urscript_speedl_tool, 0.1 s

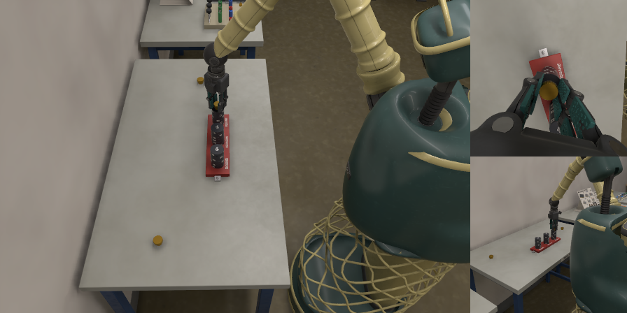R -63 1029 1121, 0 100 0, 87 0 -50, 29. Base. Camera 1153, 0 77 64, 100 -1 0

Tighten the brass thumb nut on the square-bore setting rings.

speedl(in_tool([0.000, 0.000, 0.000, 0.01, 0.04, 0.06]), a=5)
rq_move(140)
set_base([0.000, 0.000, 0.00])
